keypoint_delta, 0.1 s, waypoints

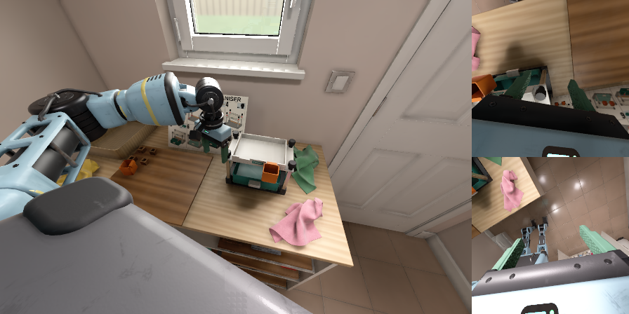R 381 123 26, 0 100 1, 89 1 -46, 110. L -72 376 403, -1 100 -1, -79 0 61, 74. Base. Head 27 44. Camera 582, 0 70 72, 100 0 0

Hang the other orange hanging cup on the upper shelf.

R500500501501501498501500498 L425507517510500511491500490 B500500500 E503500
